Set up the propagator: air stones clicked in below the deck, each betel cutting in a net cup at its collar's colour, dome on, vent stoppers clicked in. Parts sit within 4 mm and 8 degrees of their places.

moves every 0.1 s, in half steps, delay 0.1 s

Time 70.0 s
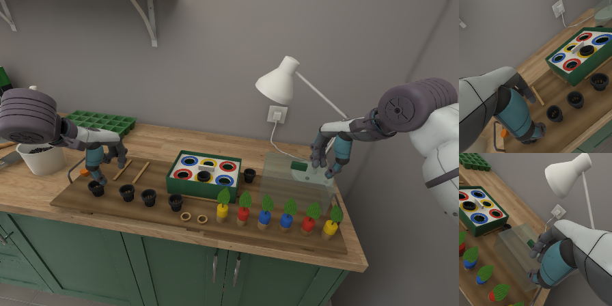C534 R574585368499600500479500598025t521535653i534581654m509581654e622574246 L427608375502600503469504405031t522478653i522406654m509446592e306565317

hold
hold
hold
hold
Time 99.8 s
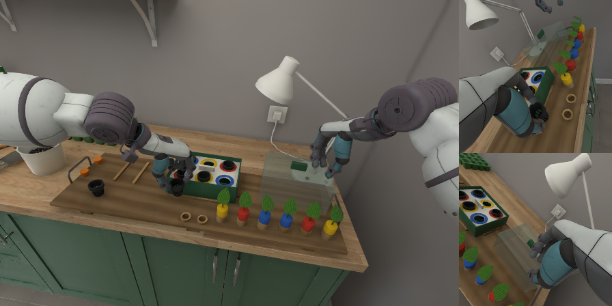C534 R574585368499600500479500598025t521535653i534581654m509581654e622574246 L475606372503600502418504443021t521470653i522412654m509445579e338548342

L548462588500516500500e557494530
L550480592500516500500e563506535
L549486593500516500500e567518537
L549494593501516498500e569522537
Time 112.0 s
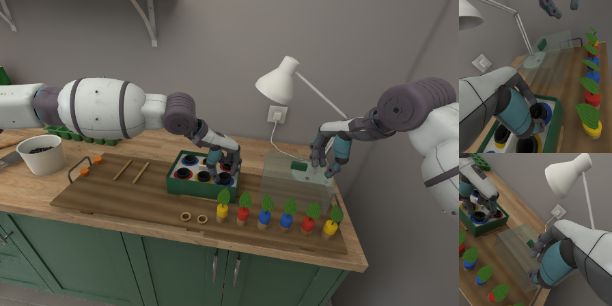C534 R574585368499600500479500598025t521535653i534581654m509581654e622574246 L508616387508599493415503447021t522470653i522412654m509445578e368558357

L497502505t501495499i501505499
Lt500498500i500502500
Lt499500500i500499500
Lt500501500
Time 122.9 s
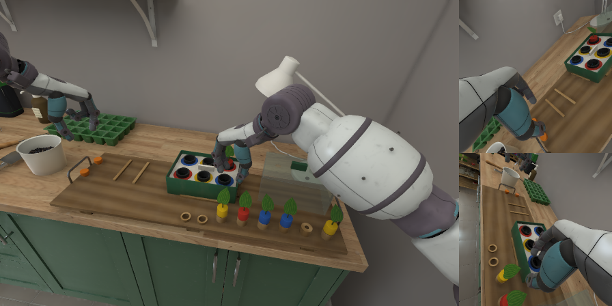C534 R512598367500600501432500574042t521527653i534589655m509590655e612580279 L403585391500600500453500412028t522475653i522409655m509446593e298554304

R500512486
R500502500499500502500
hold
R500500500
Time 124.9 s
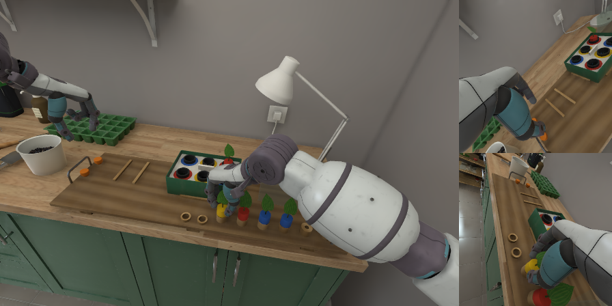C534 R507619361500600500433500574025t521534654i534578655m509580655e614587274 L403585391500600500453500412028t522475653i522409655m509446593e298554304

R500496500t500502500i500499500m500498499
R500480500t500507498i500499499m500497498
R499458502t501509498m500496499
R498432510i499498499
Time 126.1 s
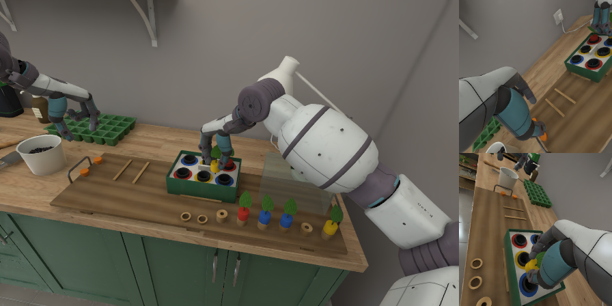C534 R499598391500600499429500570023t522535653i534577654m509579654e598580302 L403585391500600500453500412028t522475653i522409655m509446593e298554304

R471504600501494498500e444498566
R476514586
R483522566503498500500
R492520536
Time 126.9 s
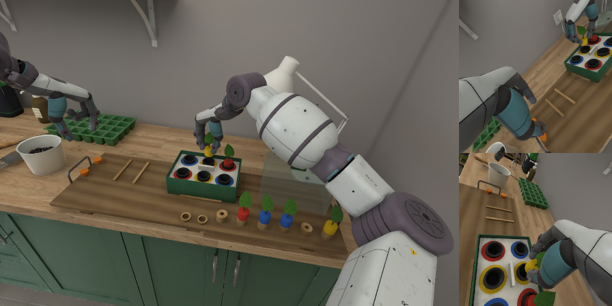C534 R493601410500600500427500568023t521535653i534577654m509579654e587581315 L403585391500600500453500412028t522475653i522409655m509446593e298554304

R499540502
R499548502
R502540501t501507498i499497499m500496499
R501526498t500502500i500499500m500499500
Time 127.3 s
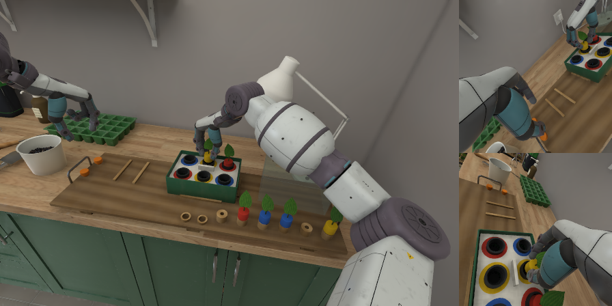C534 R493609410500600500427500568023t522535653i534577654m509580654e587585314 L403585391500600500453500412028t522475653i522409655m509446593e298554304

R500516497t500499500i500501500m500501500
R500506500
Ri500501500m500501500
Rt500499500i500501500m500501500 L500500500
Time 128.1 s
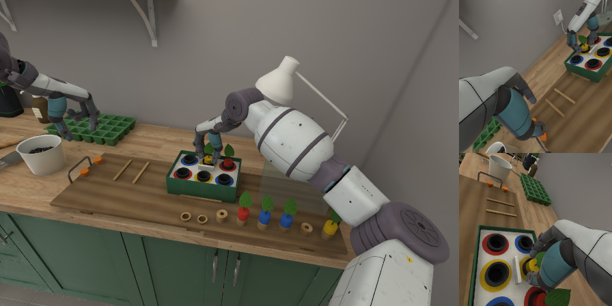C534 R493611410500600500427500568036t521529653i534585654m509586655e588587313 L403585391500600500453500412028t522475653i522409655m509446593e298554304

hold
R500478500t500498500i500503500m500502500
R499450502t500497500i499504500m500503500e495472507
R499418502e492456511
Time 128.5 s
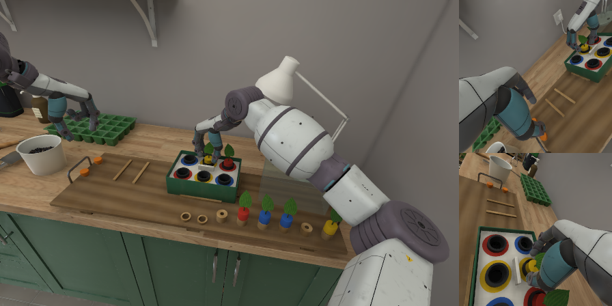C534 R493607410500600500427500568039t521528653i534588654m509588655e587584314 L403585391500600500453500412028t522475653i522409655m509446593e298554304

R502402497t500499500i500501500m500501500e493450510
R518400481500508500500t500498500i500502500m500502500e510452493
R538412463500516500500e526456474
R560450439500526500500e555478443
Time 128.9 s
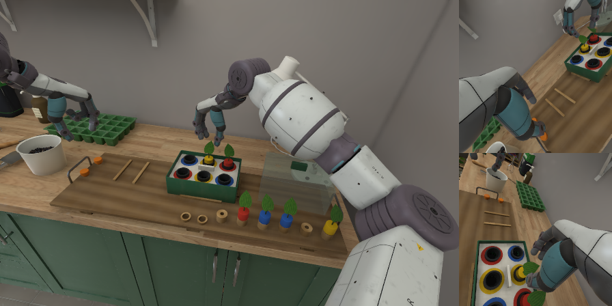C534 R497588406500600500430500572044t521526653i533591654m509590655e589575313 L403585392500600500453500412028t522475653i522409655m509446593e298554304

R573486424500532500500e571492420
R580520417499536502500e575504408
R579522419499536502500
R579532419497534500500
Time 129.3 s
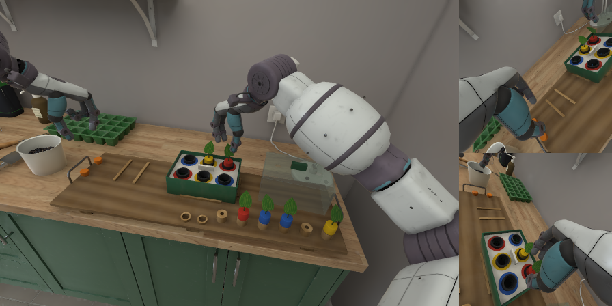C534 R512588390499600501450499587045t521525653i533591654m509591655e604574294 L403585391500600500453500412028t522475653i522409655m509446593e298554304

R578528420498534499500
R578528420498534499500
R578528418498534499500
R578528418498534499500e544496389
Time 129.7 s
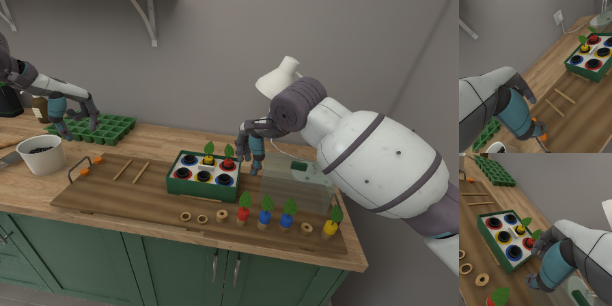C534 R528594374500600501473499596045t521525653i533591654m509591655e615576273 L403585391501600500453500412028t522475653i522409655m509446593e298554304

R575526421498534499500
R566522431498530499500
R552520446498524499500
R531512470498514499500
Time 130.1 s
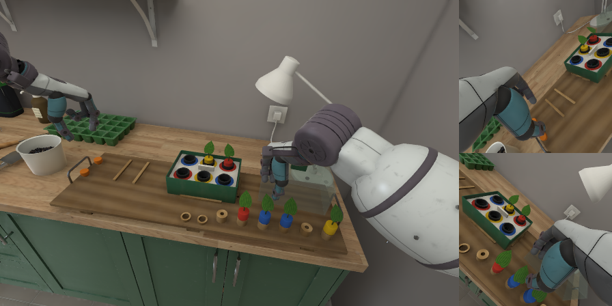C534 R542599359500600501494499600045t521525653i533591654m509591655e621576252 L403585391501600500453500412028t522475653i522409655m509446593e298554304

hold
hold
hold
hold
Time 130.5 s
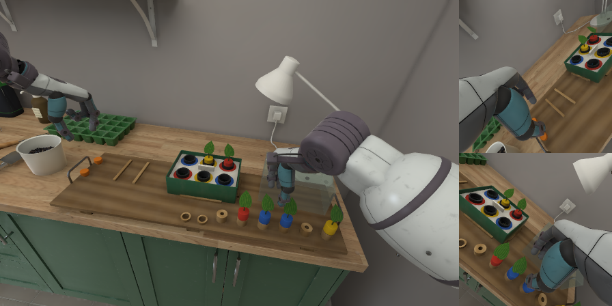C534 R543600358500600500496500600045t521525653i533591654m509591655e622576251 L403585391500600500453500412028t522475653i522409655m509446593e298554304

hold
R494518498
R486538500
R482552502
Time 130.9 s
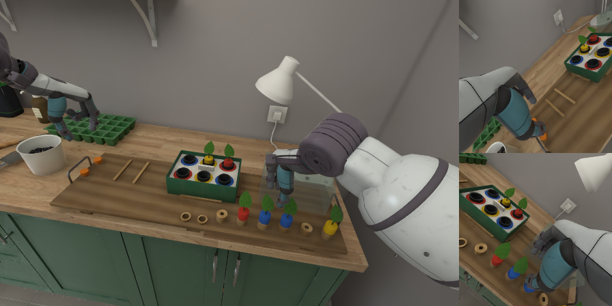C534 R542603358500600500496500600045t521525653i533591654m509591655e622577251 L403585391500600500453500412028t522475653i522409655m509446593e298554304

R480552503
R483554500
R486554495
R490548493
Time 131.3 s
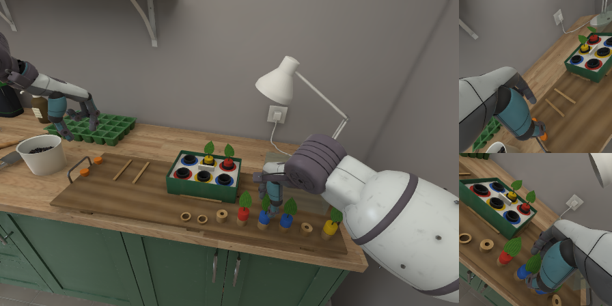C534 R539614358500600500496500600045t521525653i533591654m509591655e621580252 L403585391500600500453500412028t522475653i522409655m509446593e298554304

R495536494502500501500t500503500i500499500m500497500
R500522497t500506500i500495500m500494500
R501512498
Rt500505500i500495500m500494500
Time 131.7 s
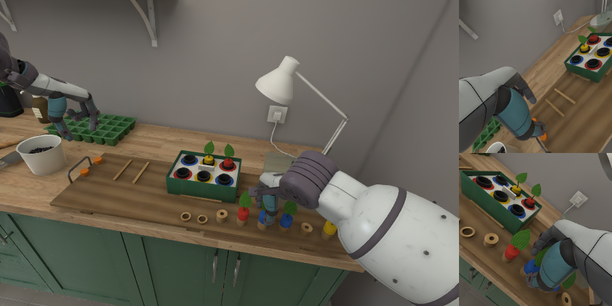C534 R538620357500600500496500600036t521530653i533587654m509586655e622581250 L403585391500600500453500412028t522475653i522409655m509446593e298554304

Rt500504500i500495500m500494500
Rt500504500i500495500m500494500
Rt500504500i500495500m500494500
Rt500499500i500495500m500499500
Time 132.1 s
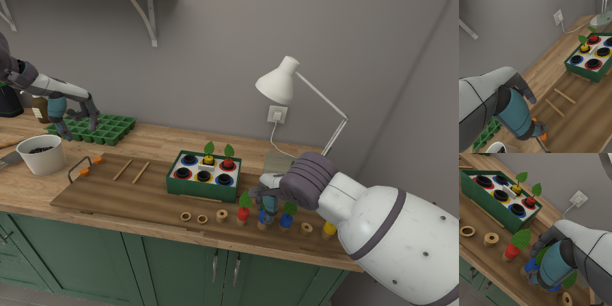C534 R538620357500600500496500600026t521534654i533581655m509580655e622581250 L403585391500600500453500412028t522475653i522409655m509446593e298554304

R500498500t500499500i500495500m500500499
R500492500i500498500e500488500
R500472500t501507499m500496499e499486504
R500446500t501511498i500499499m499494499e499484509
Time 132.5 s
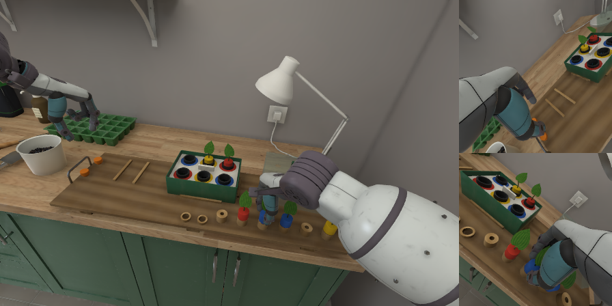C534 R538617357500600500496500600026t521533654i534578655m509579654e622579250 L403585391500600500453500412028t522475653i522409655m509446593e298554304

R497420500t501509498m499495499e496484519
R493400507500496500500i499497499e494476530
R478400521500486500500t500508498m500495498e489478551
R459412537498476499500e481482575
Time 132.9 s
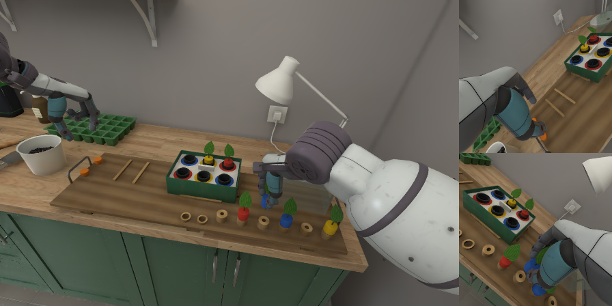C534 R536599358500600501492499600023t522535653i533579654m509578655e621576256 L403585391500600500453500412028t522475653i522409655m509446593e298555304

R438444557498470499500t500509498i500496499m500494498e473490594
R422474572499468502500t500510498e463494604
R416500578499466502500
R414510577500466500500
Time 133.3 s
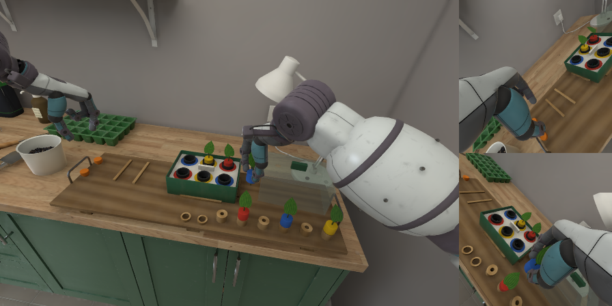C534 R522591372500600499470500595023t522535653i534579654m509578655e613574277 L403585391500600500453500412028t522475653i522409655m509446593e298554304

R415514575500468500500i499496499
R415514575502468501500
R415514575502468501500e443508587
R415514575502468501500e436504587
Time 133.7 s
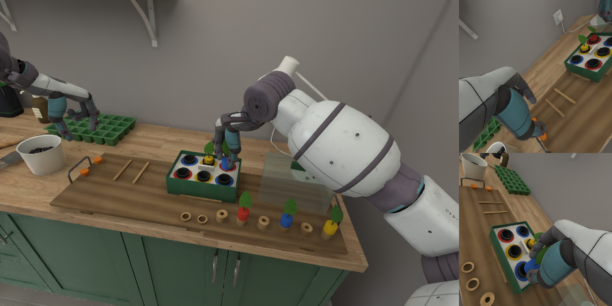C534 R504594387500600499448501586023t522535653i534579654m509578655e602577297 L403585391500600500453500412028t522475653i522409655m509446593e298554304

R416512578502468501500e434508583
R416514578502468501500e427512583
R417516576502468501500e422512580
R419518573502470501500e422512572
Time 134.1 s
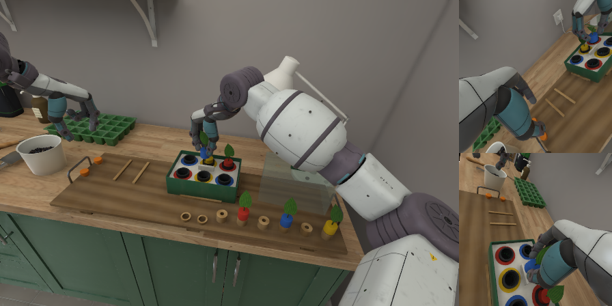C534 R487597403500600499430501571023t522535653i534579654m509578655e587578315 L403585391500600500453500412028t522475653i522409655m509446593e298554304

R434526559502476501500
R450532543503482500500
R475522522
R493508507
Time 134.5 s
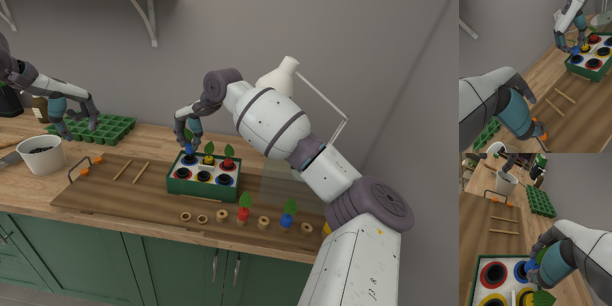C534 R476602413500600499421501561023t522535653i534579654m509578655e575581324 L403585392500600500453500412028t522475653i522409655m509446593e298554304

hold
R501498498502500501500t499509498m500493497
R500504500
R502520501
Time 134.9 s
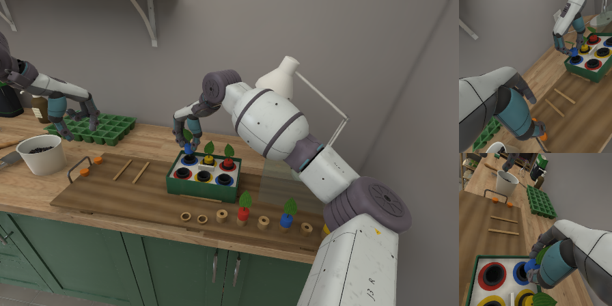C534 R476602413500600500421500561023t522535653i534578654m509578655e576581324 L403585391500600500453500412028t522475653i522409655m509446593e298554304

R502536501
R502542501
R502538501t499507498i500498499m500495498
R500526500t500502500i500499500m500498500
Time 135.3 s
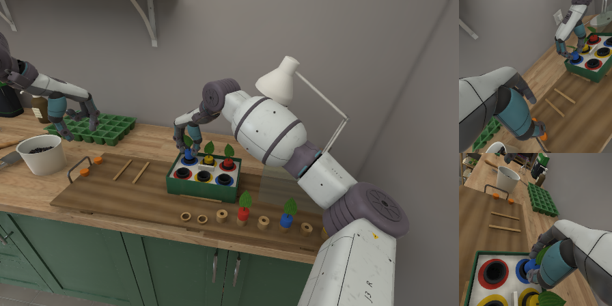C534 R476609413500600500421500561023t521534653i534578654m509578655e576586323 L403585391500600500453500412028t522475653i522409655m509446593e298554304

R498516499t501500500i500501500m500501500
Rt500499500
Ri500501500m500501500
Rt500499500i500501500m500501500
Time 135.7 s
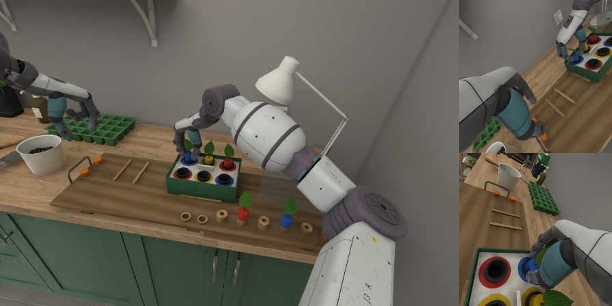C534 R476612413500600500421500561027t522532654i534580654m509580655e576587323 L403585391500600500453500412028t522475653i522409655m509446593e298554304

Rt500498500i500503500m500503500
Rt500495500i500506500m500507500
Rt500497500
hold
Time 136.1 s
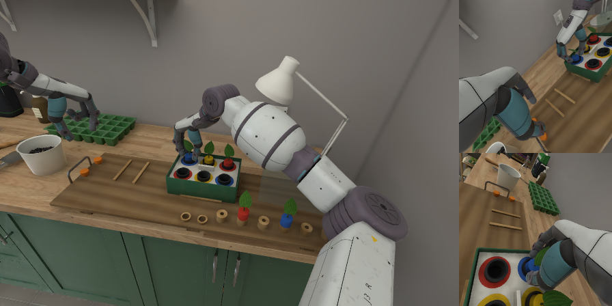C534 R476611413500600500421500561036t521529654i534585654m509586655e576587323 L403585391500600500453500412028t522475653i522409655m509446593e298554304

Rt500502499m500500499
R499482502t500498499i500503500m500502499e498484503
R495460504t500495500i500505500m500505500e495472507
R494428505i500505500e489458512
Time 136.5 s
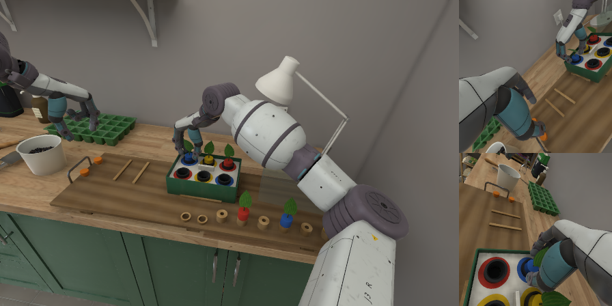C534 R476608413500600500421500561041t521527653i534588655m509589654e576584324 L403585391500600500453500412028t522475653i522409655m509446593e298554304

R496406502t500499500i500501500m500501500
R507388497500504500500t500499500i500501500m500501500
R518392488500508500500
R544416470500514500500e528454478
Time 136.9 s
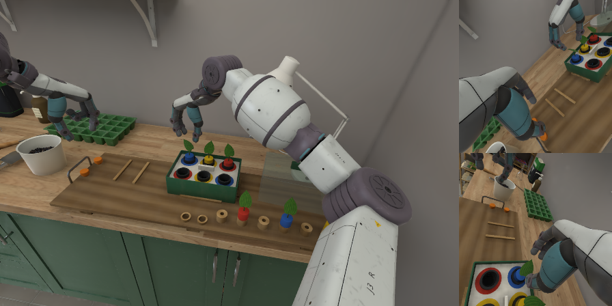C534 R477587413500600500423500563045t521525653i534591655m509591655e575574325 L403585391500600500453500412028t522475653i522409655m509446593e298554304

R569446454500520500500e558466453
R589482440500526500500
R594510436499528502500
R594524436497528500500
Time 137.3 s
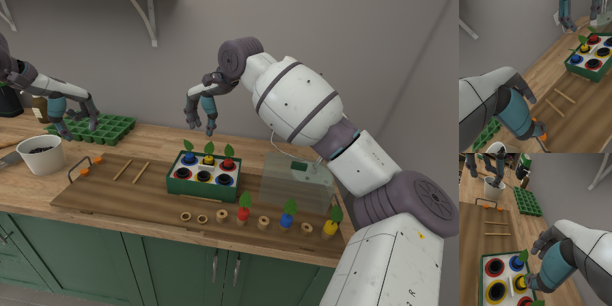C534 R493581401499600501434499575046t521525653i534591655m509591655e589571313 L403585391501600500453500412028t522475653i522409655m509446593e298554304

R593526438498526499500e574508415
R591526437498526499500e575508408
R591524437498526499500e569508406
R594526436498528499500e561514406
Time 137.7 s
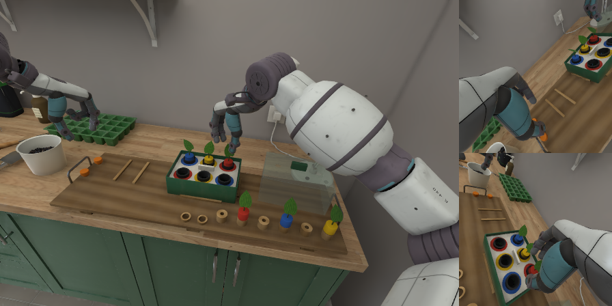C534 R512587388500600500450500587046t521525653i534591655m509591655e604574294 L403585391500600499453500412028t522475653i522409655m509446593e298555304

R593520438500528500500e558506401
R592528435497526500500e554508396
R591524437498526499500e547504396
R593522438498526499500e541500394
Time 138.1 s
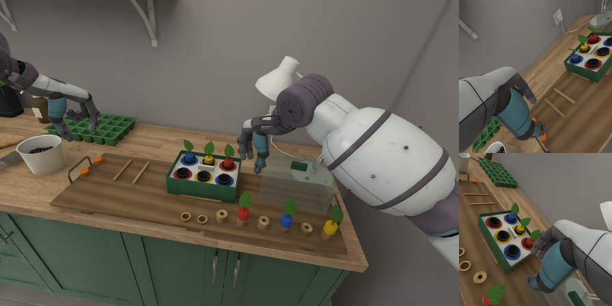C534 R531591375500600501468499595046t521525653i534591655m509591655e615575272 L403584391501600500453500412028t522475653i522409655m509446593e298554304

R591528437498526499500e537500389
R593526438500526500500e531502390 Le500504503
R590524439500526500500e525500388
R581524444497524500500
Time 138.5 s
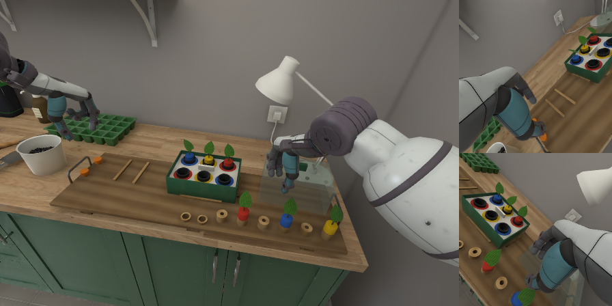C534 R550598362499600501486499599046t521525653i534591655m509591655e622575249 L403585391500600500453500412028t522475653i522409655m509446593e298555304

R566514456498520499500
R540512472498512499500
hold
hold
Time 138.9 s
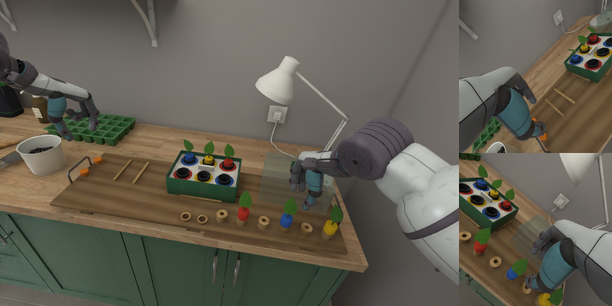C534 R559600356500600500496500600046t521525653i534591655m509591655e623575237 L403585391500600500453500412028t522475653i522409655m509446593e298555304

R500500503
R500500500
R494514498
R487532498
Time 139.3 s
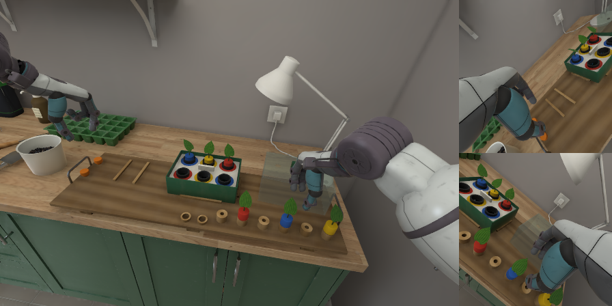C534 R559600356500600500496500600046t521525653i534591655m509591655e623575238 L403585391500600500453500412028t522475653i522409655m509446593e298555304

R481548499
R478552499
R480554498
R483554496
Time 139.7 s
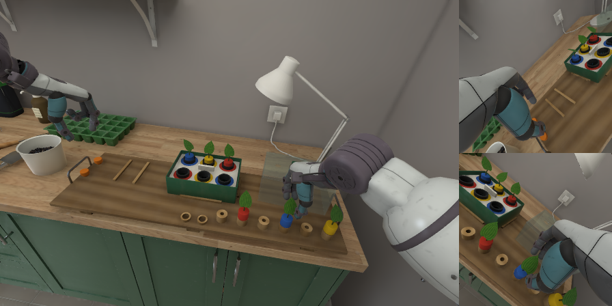C534 R555611356500600500496500600046t521525653i534591655m509591655e623577238 L403585391500600500453500412028t522475653i522409655m509446593e298555304

R489548495
R495540494t500501500i500499500m500499500
R498526496t500505500i500496500m500495500
R500514497i500495500
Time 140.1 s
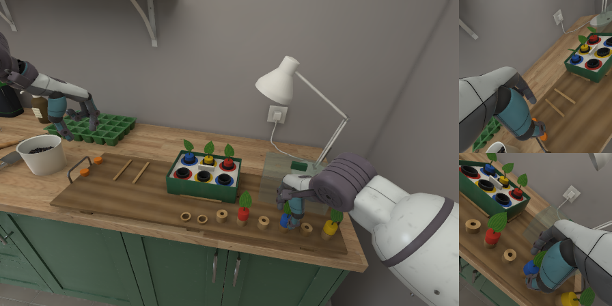C534 R553619355500600500496500600043t521526653i534590655m509590655e624578237 L403585391500600500453500412028t522475653i522409655m509446593e298555304

Rt500505500i500495500m500495500
Rt500504500i500495500m500495500
R500500500t500504500i500495500m500495500
Rt500504500i500495500m500495500
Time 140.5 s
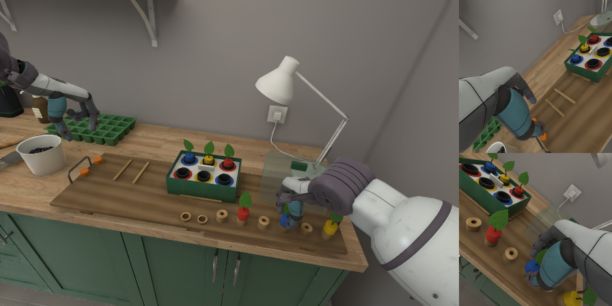C534 R553620355500600500496500600030t522532653i534583655m509583655e624578236 L403585391500600500453500412028t522475653i522409655m509446593e298555304

Rt500504500i500495500m500495500
Rt500504500i500495500m500495500
R500498500t500499500i500495500m500500499
R500496500t500502500i500499500m500498500
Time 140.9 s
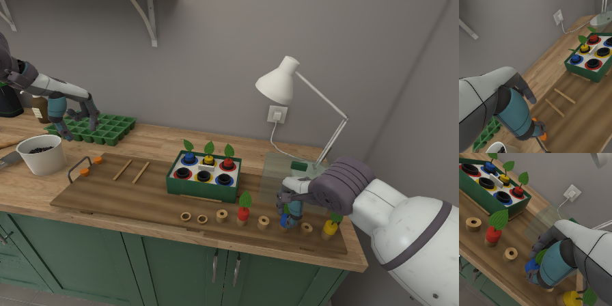C534 R553620355500600500496500600025t522533654i534578655m509580655e624578236 L403585391500600500453500412028t522475653i522409655m509446593e298555304

R500478500t500506499i499499500m500497499
R499454502500502500500t500510498i499499499m500496499
R489428509500508500500i499497499e498486530
R473412520500516500500i500496499m499494498e493486566
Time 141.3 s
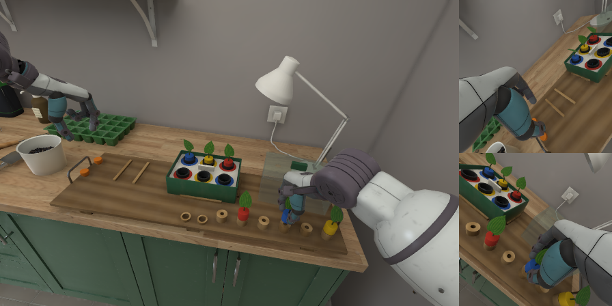C534 R553611355499600500498500600024t522535653i534578655m509580655e623577239 L403585391500600500453500412028t522475653i522409655m509446593e298554304

R450422540501530498500t500509498i500495499e483492611
R428448554498542499500t501510498i499495499e468494649
R412470565498548499500t501511498m500493498e454492669
R407488569500550497500e442492672
